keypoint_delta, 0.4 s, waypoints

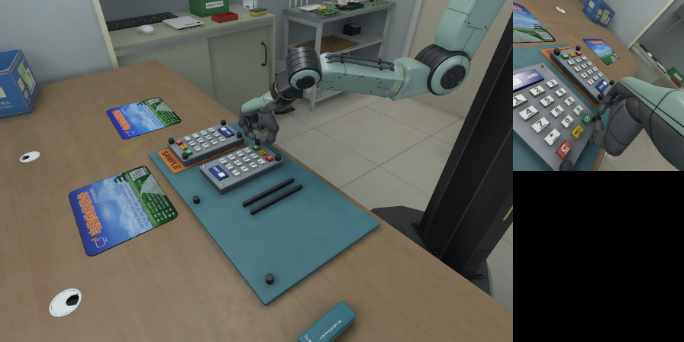R -7 482 742, 1 100 1, -74 0 67, 5, tips 21 38 129, 24 72 131, 8 54 77, -13 51 69. Base. Camera 522, -2 62 78, 100 2 0

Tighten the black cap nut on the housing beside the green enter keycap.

R499499501508501509488501490t502501500i500502500m499499511r500498509 B500500500
